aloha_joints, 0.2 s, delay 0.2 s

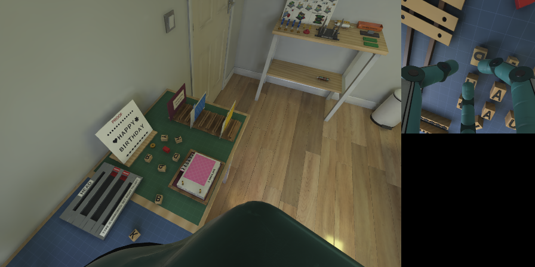R joints -36 22 96 40 -79 137, 413 368 66, 0 26 -97, -7 -96 -26, 32, tips 0 -24 152, 21 12 153, -21 12 153. Torso joints 698. Base. Head -52 52. Camera 77 -59 737, 39 -49 -78, -78 -62 0
[-0.635, 0.377, 1.683, 0.696, -1.380, 2.393, 0.21, 0.000, -0.024, 0.152, 0.021, 0.012, 0.153, -0.021, 0.012, 0.153, 0.698, 0.000, 0.000, 0.000, -0.900, 0.902]

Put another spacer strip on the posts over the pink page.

[-0.714, 0.498, 1.348, 0.939, -1.111, 2.143, 0.22, 0.000, -0.025, 0.153, 0.021, 0.013, 0.153, -0.021, 0.012, 0.153, 0.698, 0.000, 0.000, 0.000, -0.899, 0.902]
